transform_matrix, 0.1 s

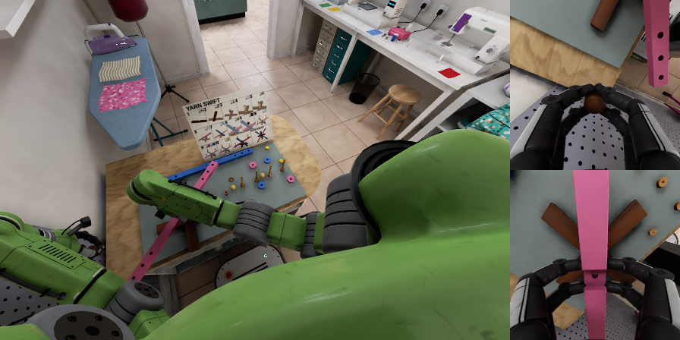R 396 157 111, 0 0 -100, -76 -65 0, 24, tips 18 -20 130, 18 20 130, -18 20 130, -18 -20 130. L 357 414 193, 0 0 -100, -92 -39 0, 0, tips 19 5 146, 18 -8 145, -18 -13 147, -18 12 146. Base. Camera 94 -26 785, 47 -21 -86, -42 -91 0
right matrix: 0.652 -0.759 0.004 0.396 -0.759 -0.652 0.000 0.157 0.003 -0.003 -1.000 0.111; gripper: 0.024; thumb: 0.018 -0.020 0.130; index: 0.018 0.020 0.130; middle: -0.018 0.020 0.130; ring: -0.018 -0.020 0.130
left matrix: 0.392 -0.920 0.000 0.357 -0.920 -0.392 -0.002 0.414 0.001 0.001 -1.000 0.193; gripper: 0.000; thumb: 0.019 0.005 0.146; index: 0.018 -0.008 0.145; middle: -0.018 -0.013 0.147; ring: -0.018 0.012 0.146
base: 0.000 0.000 0.000

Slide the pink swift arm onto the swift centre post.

right matrix: 0.645 -0.764 -0.005 0.397 -0.764 -0.645 0.003 0.157 -0.005 0.002 -1.000 0.107; gripper: 0.010; thumb: 0.018 -0.006 0.122; index: 0.018 -0.003 0.116; middle: -0.018 -0.003 0.117; ring: -0.018 0.003 0.116
left thumb: 0.018 0.001 0.144; index: 0.018 -0.003 0.143; middle: -0.018 -0.003 0.143; ring: -0.018 0.003 0.143
